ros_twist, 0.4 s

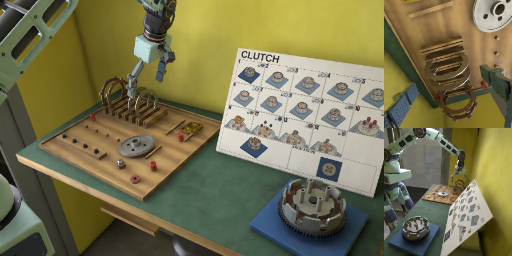R 607 262 133, -5 34 -94, -99 -14 0, 121. Base. Camera 8 -545 610, 59 60 -54, 69 -72 -6

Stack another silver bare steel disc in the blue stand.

twist: {linear: {x: 0.003, y: 0.000, z: -0.062}, angular: {x: 0.00, y: 0.00, z: 0.00}}
gripper: {position: 0.121}
cmd_vel: {linear: {x: 0.000, y: 0.000}, angular: {z: 0.000}}
